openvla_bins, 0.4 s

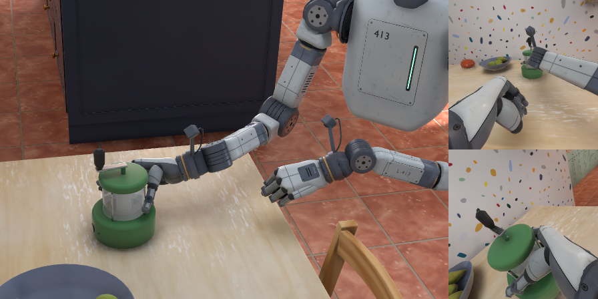R -218 100 1599, -60 68 -41, -77 -37 52, 96, tips 15 -21 119, 21 114 120, 4 113 121, -12 114 118, -27 105 102. L 96 95 1666, -57 48 66, 75 -1 66, 0, tips 21 -44 81, 17 -51 124, 6 -44 75, -10 -40 66, -22 -38 60. Camera 1747, 6 -86 -51

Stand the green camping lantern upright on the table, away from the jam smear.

128 128 128 128 128 128 242 128 127 128 128 116 130 128 117 128 128 117 128 128 134 125 128 128 128 128 128 128 0 128 128 128 128 128 128 128 128 128 128 128 128 128 128 128
